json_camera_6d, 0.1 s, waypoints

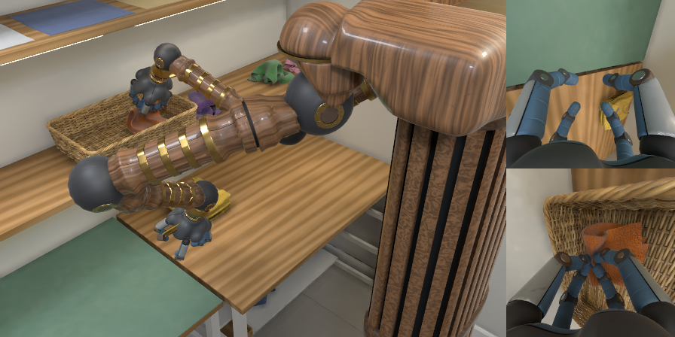R -376 -215 1668, -44 41 80, -8 87 -49, 6, tips 0 -10 178, 19 1 178, 2 15 177, -9 -2 179. L -229 224 1536, -34 54 77, -94 -22 -26, 70, tips 0 44 179, 45 0 179, 0 -45 179, -45 0 179. Base. Camera 1196, -3 -83 -55
{"right": {"position": [-0.376, -0.215, 1.668], "rotation": [0.895, 0.281, 0.348, -0.084, 0.870, -0.486], "gripper": 0.006, "thumb": [0.000, -0.010, 0.178], "index": [0.019, 0.001, 0.178], "middle": [0.002, 0.015, 0.177], "ring": [-0.009, -0.002, 0.179]}, "left": {"position": [-0.229, 0.224, 1.536], "rotation": [-0.036, 0.813, -0.581, -0.941, -0.224, -0.255], "gripper": 0.070, "thumb": [0.000, 0.044, 0.179], "index": [0.045, 0.000, 0.179], "middle": [0.000, -0.045, 0.179], "ring": [-0.045, 0.000, 0.179]}, "base": [0.000, 0.000, 0.000]}

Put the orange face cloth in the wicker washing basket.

{"right": {"position": [-0.397, -0.209, 1.699], "rotation": [0.891, 0.288, 0.350, -0.092, 0.871, -0.483], "gripper": 0.001, "thumb": [0.000, 0.018, 0.156], "index": [-0.022, 0.000, 0.146], "middle": [0.000, -0.026, 0.144], "ring": [0.033, 0.000, 0.142]}, "left": {"position": [-0.229, 0.224, 1.536], "rotation": [-0.030, 0.811, -0.584, -0.939, -0.224, -0.263], "gripper": 0.069, "thumb": [0.000, 0.044, 0.179], "index": [0.045, 0.000, 0.179], "middle": [0.000, -0.045, 0.179], "ring": [-0.045, 0.000, 0.179]}, "base": [0.000, 0.000, 0.000]}
